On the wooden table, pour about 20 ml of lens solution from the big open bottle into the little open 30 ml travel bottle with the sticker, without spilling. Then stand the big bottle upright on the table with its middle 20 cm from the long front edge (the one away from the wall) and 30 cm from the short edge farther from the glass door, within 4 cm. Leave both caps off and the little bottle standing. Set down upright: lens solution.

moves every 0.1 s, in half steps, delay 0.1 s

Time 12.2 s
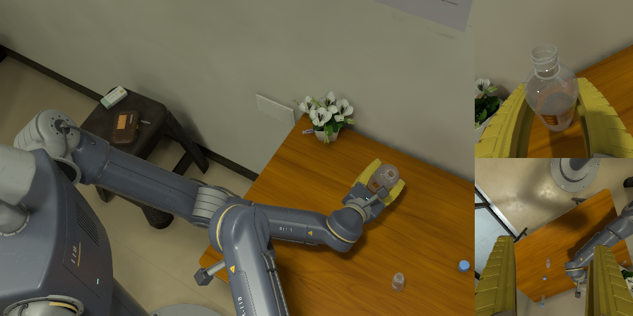C557 R461785356500600500470500595110e472738271 L542853446561523575564541435059e423835425

L507502444527520516500
L507500444527522514500
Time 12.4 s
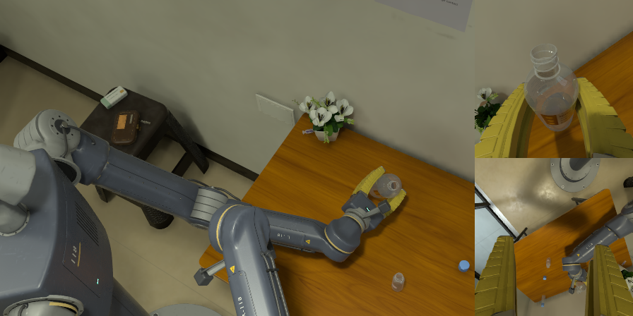C557 R461785356500600500470500595110e472738271 L543854438566519572555554436059e423835424

L505502444527522514500
L506502446527522514500
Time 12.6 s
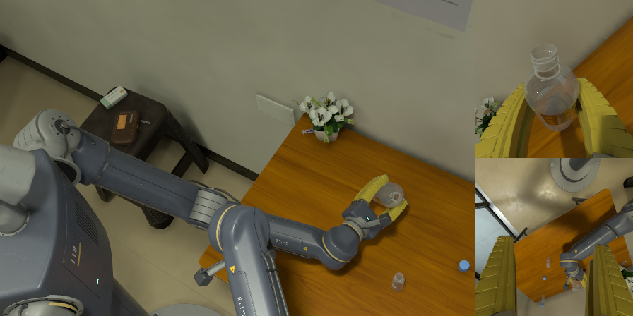C557 R461784356500600500470500595110e472738271 L544854434570516570549561437059e422835425

L507502444527520516500
L504504446527520516500
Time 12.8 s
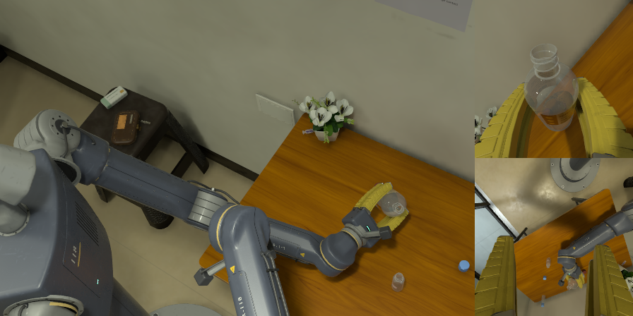C557 R461784356500600500470500595110e472738271 L544854428574513566541569440059e422835424

L505504444527522514500
L504506446527522514500
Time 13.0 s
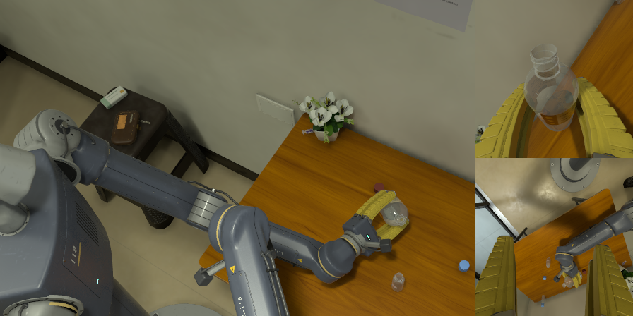C557 R461785356500600500470500595110e472738271 L545855422578511562532577445059e422836424

L504506448529522515500
L504504446527522516500
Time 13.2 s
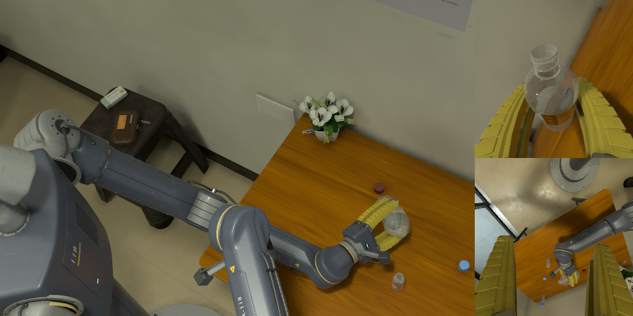C557 R461785356500600500470500595110e472738271 L545855417582509557524584451059e422836425

L502506445527522516500
L502506445527522514500
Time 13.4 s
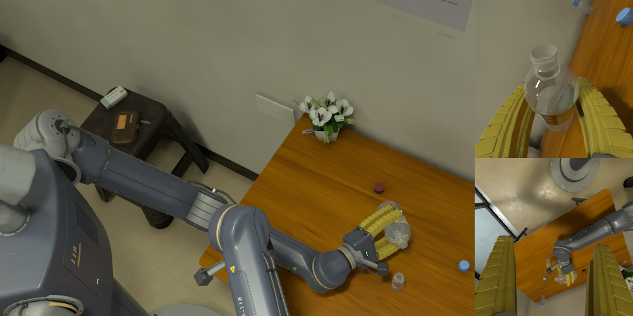C557 R461784356500600500470500595110e472738271 L545856411586509551515590458059e422836425

L504506448527520514500
L504504454524518514500
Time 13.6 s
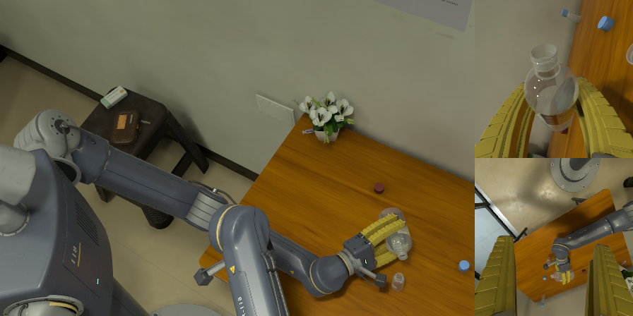C557 R461785356500600500470500595110e472738271 L546857406589509546508594467059e422836425

L503504462518514510500
L500504473513510507500
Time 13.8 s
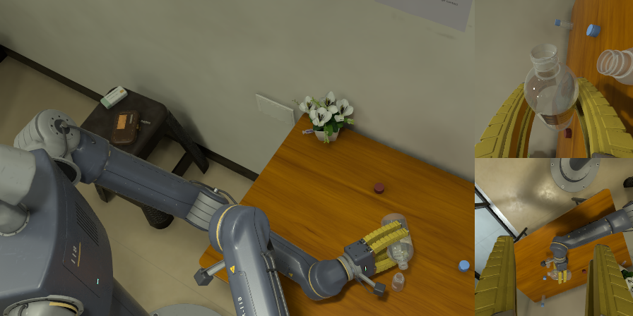C557 R461785356500600500470500595110e472738271 L546857402591509541503596473059e423835425

L500502482509508506500
L500500490505506503500
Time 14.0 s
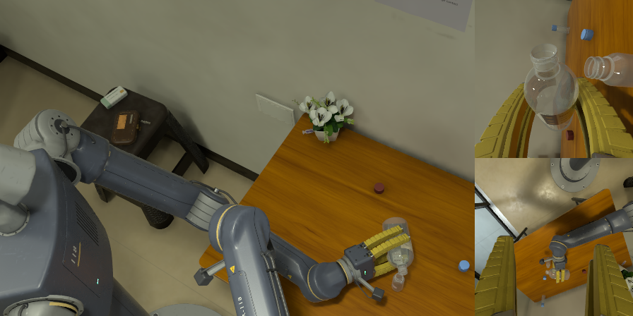C557 R461785356500600500470500595110e472738271 L546857399591510539500597476059e423835425

L501498496
hold
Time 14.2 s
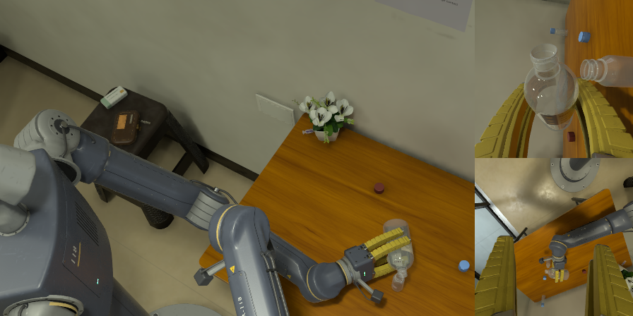C557 R461785356500600500470500595110e472738271 L546857399592510538499597477059e423835426

hold
L498502508504500501500
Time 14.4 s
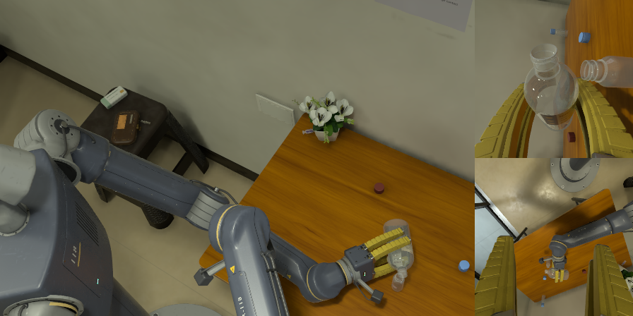C557 R461785356500600500470500595110e472738271 L546857399592510538499597477059e423835426

L497504514510500500500
L498506518513500499500
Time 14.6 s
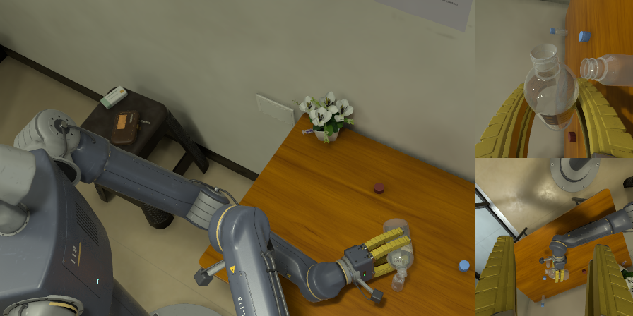C557 R461785356500600500470500595110e472738271 L546858400592509538499598480059e423835427

L498506518515500499500
L496506516515500499500
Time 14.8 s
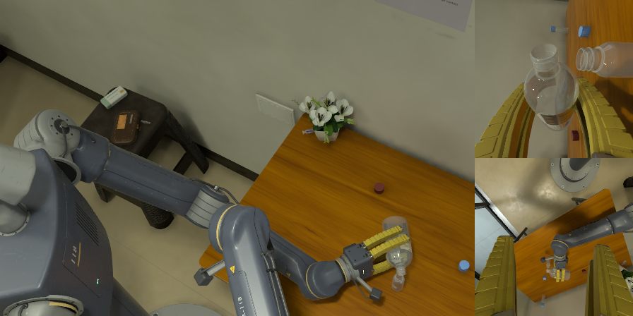C557 R461785356500600500470500595110e472738271 L546858402592506539499599485059e423835428

L497506514515498499500
L498504508513498499500
